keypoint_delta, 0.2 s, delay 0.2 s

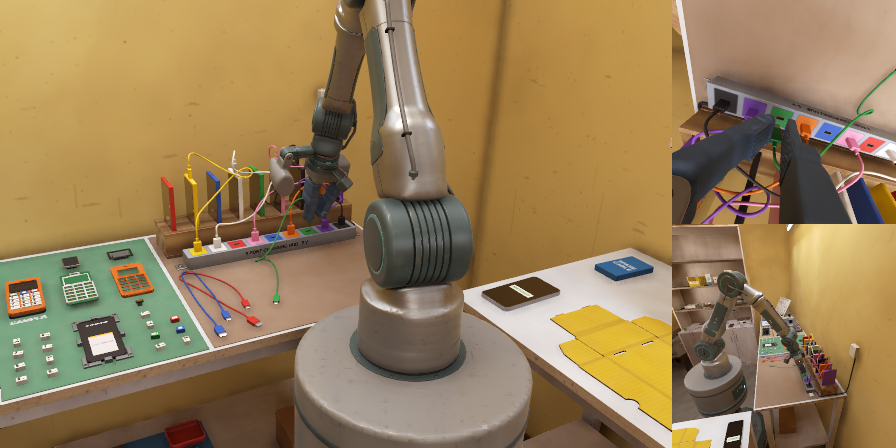R -44 543 1337, -18 95 26, -86 -3 -50, 13. Base. Camera 622, 1 39 92, 100 -3 0

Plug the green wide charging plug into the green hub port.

R500502500489498495511499508 B500500500
